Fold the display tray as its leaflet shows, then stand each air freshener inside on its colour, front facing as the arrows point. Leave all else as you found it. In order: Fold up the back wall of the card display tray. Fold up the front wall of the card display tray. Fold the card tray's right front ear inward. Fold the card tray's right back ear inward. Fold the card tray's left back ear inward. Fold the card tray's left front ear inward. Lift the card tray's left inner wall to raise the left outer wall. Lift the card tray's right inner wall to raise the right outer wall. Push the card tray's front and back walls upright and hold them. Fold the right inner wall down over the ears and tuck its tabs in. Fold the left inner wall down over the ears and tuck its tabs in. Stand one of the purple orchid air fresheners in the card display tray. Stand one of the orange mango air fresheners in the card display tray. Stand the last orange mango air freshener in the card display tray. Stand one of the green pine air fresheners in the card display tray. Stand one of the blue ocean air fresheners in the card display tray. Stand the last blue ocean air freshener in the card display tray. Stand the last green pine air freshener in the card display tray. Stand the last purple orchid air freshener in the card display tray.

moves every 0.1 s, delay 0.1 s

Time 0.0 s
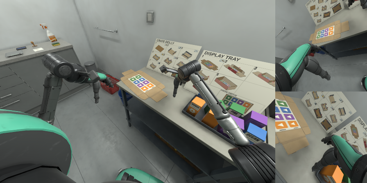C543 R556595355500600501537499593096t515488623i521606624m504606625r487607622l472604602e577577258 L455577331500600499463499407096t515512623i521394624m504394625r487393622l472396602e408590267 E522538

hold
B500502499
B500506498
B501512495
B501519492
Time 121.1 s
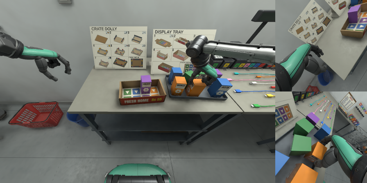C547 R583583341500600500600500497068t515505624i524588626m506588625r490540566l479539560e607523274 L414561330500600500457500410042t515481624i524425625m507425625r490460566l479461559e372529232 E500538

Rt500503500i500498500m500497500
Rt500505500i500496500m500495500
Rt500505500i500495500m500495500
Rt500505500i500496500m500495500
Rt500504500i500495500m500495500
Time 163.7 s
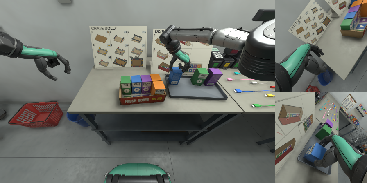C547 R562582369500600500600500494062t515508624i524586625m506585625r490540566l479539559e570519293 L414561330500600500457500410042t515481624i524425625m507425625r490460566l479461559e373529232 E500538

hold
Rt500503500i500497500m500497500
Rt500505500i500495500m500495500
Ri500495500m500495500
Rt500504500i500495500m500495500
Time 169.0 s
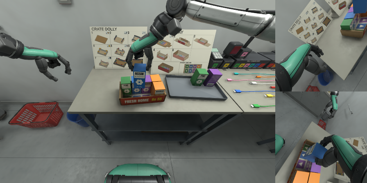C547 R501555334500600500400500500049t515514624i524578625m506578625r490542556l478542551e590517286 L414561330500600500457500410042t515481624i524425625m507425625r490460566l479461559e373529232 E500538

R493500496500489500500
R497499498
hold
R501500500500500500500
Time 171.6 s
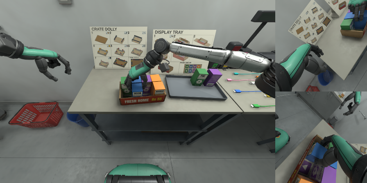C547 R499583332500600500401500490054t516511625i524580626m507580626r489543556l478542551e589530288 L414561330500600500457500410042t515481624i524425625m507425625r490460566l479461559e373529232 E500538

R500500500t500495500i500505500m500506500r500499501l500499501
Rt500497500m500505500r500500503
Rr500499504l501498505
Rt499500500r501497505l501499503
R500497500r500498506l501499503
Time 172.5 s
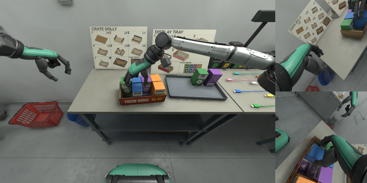C547 R500574333500600500400500491065t515507625i524587626m507587626r490541565l479539558e591526286 L414561330500600500457500410042t515481624i524425625m507425625r490460566l479461559e373529232 E500538

R551485517500525500500e535490476
R557491520499528501500e536494472
R560495521499530500500
R559494521500530500500
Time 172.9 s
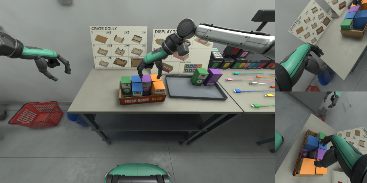C547 R521568340499600500404499527068t515506625i524588626m507588626r490540566l478539559e605522275 L414561330500600500457500410042t515481624i524425625m507425625r490460566l479461559e372529232 E500538

R559497520500530499500
R559497521500530499500e520498476
R558499520500529499500e516497479
R556500520500528499500e512498483
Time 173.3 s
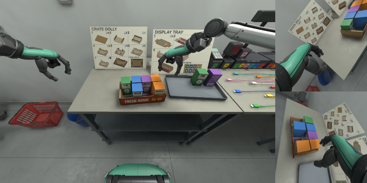C547 R546567349499600500424500565068t515505625i524588626m507588626r490540566l478539559e614522265 L414561330500600500457500410042t515481624i524425625m507425625r490460566l479461559e372529233 E500538

R555502519500528499500e510501486
R554503519500527500500e508501488
R554506519500527500500e506502491
R554505520501527499500e503499495
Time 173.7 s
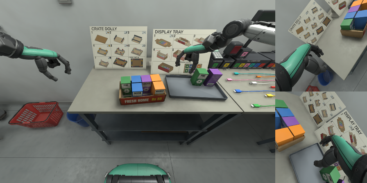C547 R569568357499600499455500590068t515505625i524588626m507588626r490540566l478539559e618522260 L414561330500600500457500410042t515481624i524425625m507425625r490460566l479461559e372529232 E500538

R554506519500527499500
R552506518500526499500
R547507516500524499500
R539505514500520499500
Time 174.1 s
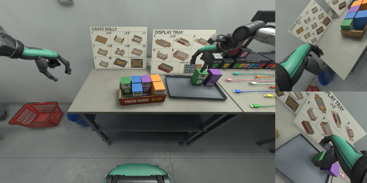C547 R591571365499600500492500600068t515505625i524588626m507588626r490540566l478539559e618523260 L414561330500600500457500410042t515481624i524425625m507425625r490460566l479461559e372529233 E500538

R526503510500514499500
R515502505500508499500
R506501502
hold
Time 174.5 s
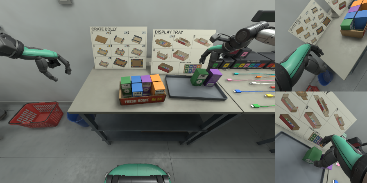C547 R601572368499600500510500599068t515505625i524588626m507588626r490540566l478539559e617523261 L414561330500600500457500410042t515481624i524425625m507425625r490460566l479461559e372529232 E500538

hold
hold
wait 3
R499499500
hold
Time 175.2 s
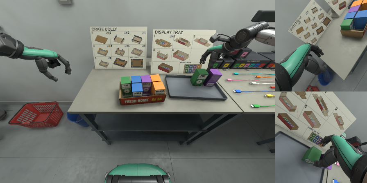C547 R601572369500600500510500599068t515505625i524588626m507588626r490540566l478539559e617523262 L414561330500600500457500410042t515481624i524425625m507425625r490460566l479461559e372529233 E500538

hold
hold
R500510497500501500500
R500520494500502500500e503502496
R500524495
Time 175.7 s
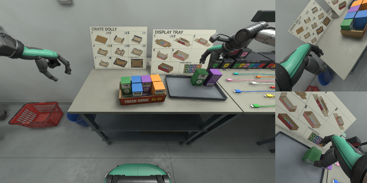C547 R600575368500600500511500599068t515505625i524588626m507588626r490540566l478539559e618523261 L414561330500600500457500410042t515481624i524425625m507425625r490460566l479461559e373529233 E500538

R500518499
R501511500
hold
hold
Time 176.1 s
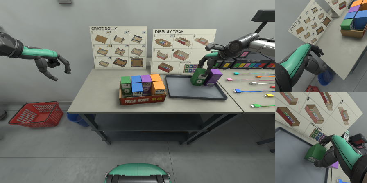C547 R600581367500600500512500599068t515505625i524588626m507588626r490540566l478539559e618524261 L414561330500600500457500410042t515481624i524425625m507425625r490460566l479461559e372529232 E500538

Rt500502500i500498500m500497500
Rt500504500i500496500m500495500
Ri500496500m500495500
Rt500504500i500495500m500495500
Rt500503500i500495500m500495500
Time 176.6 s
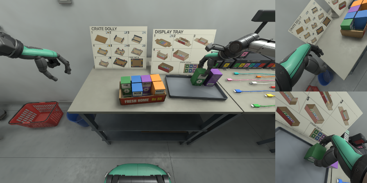C547 R601581367500600500512500599060t515509625i524585626m507583626r490540566l478539559e618524261 L414561330500600500457500410042t515481624i524425625m507425625r490460566l479461559e372529232 E500538

Rt500504500i500495500m500499500
Rt500499500i500499500
Rt500504500i500499500m500497499
Rt500508500i499497500m500495499r500500498l501500498
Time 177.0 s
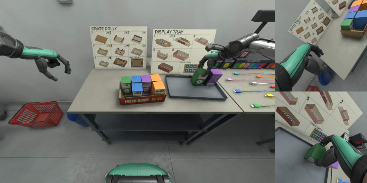C547 R601581367500600500512500599057t515510625i524582626m507581625r490540565l478539559e618524261 L414561330500600500457500410042t515481624i524425625m507425625r490460566l479461559e372529232 E500538

Rt501512499i499495500m500493499r500500497
R499498500l501501497
R499493500t501512499i500494499m500493499r500500497
R500486500r500500497l501501498
R500475499l500500498
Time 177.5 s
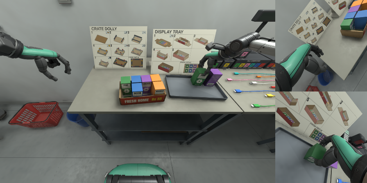C547 R600578367500600500512500599055t516511625i524581625m507581625r490540562l479540556e618524260 L414561330500600500457500410042t515481624i524425625m507425625r490460566l479461559e372529232 E500538

R500466499t500512499r500500497l500500498
R500460500
R500458500r500501497l500501498
R499457500e496486501
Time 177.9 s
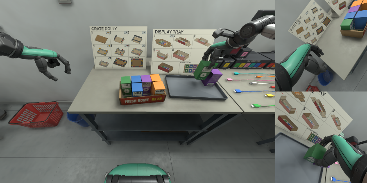C547 R601563367500600500512500599055t515511625i524581625m507581625r490540559l479540553e618520260 L414561330500600500457500410042t515481624i524425625m507425625r490460566l479461559e372529232 E500538

R499460500e495485502
R500474500r500501498l500501498
R501492499
R500498500
